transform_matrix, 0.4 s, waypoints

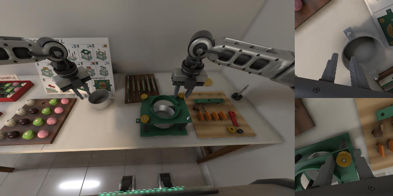R 406 -172 975, 0 0 -100, -11 -99 0, 39. L 452 273 954, 1 0 -100, 67 -74 0, 25. Base. Camera 118 -4 1295, 66 -4 -75, -6 -100 0
right matrix: 0.994 -0.113 0.004 0.406 -0.113 -0.994 -0.002 -0.172 0.004 0.002 -1.000 0.975; gripper: 0.039
left matrix: 0.743 0.669 0.006 0.452 0.669 -0.743 -0.001 0.273 0.003 0.005 -1.000 0.954; gripper: 0.025
base: 0.000 0.000 0.000

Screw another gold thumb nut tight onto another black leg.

right matrix: 0.724 -0.690 0.002 0.406 -0.690 -0.724 -0.004 -0.172 0.004 0.002 -1.000 0.975; gripper: 0.017
